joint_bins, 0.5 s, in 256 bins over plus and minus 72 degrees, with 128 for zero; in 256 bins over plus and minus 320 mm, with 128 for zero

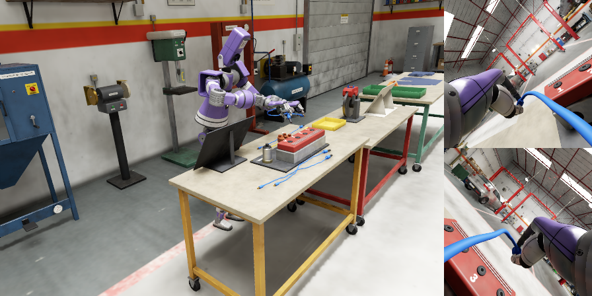R joints 100 61 -98 119 1 -61 83, 586 -225 262, 61 -15 -78, 80 11 59, 7, tips 14 31 124, 15 61 125, 7 45 63, -10 38 59. L joints 50 22 -48 108 -22 -66 51, 594 64 193, 62 10 -78, -78 9 -62, 1, tips 11 -35 124, 17 -58 125, 7 -44 65, -10 -38 59. Torso joints 490. Base. Camera 1132 -2070 791, -46 82 -35, 88 47 -7

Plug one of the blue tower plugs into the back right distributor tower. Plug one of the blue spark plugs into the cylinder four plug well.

128 128 128 126 128 130 128 0 128 128 128 128 128 128 128 128 128 128 128 128 129 127 128 126 128 128 128 1 128 128 128 128 128 128 128 128 128 128 128 128 128 132 125 129
